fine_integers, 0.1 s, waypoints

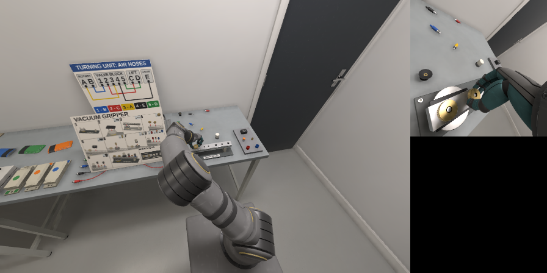R 505 89 936, 0 1 -100, 48 -88 -1, 21, tips 14 20 104, 18 54 105, 4 54 105. Base. Camera 18 143 1517, 68 -15 -72, -21 -98 0
50478,8930,93558,-30334,-7826,-72,2117,1373,2023,10396,1793,5386,10526,374,5414,10502,0,0,0

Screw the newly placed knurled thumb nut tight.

50434,9124,93575,-31410,1463,32,628,1368,2901,10204,1720,4617,10308,336,5068,10399,-50,69,0
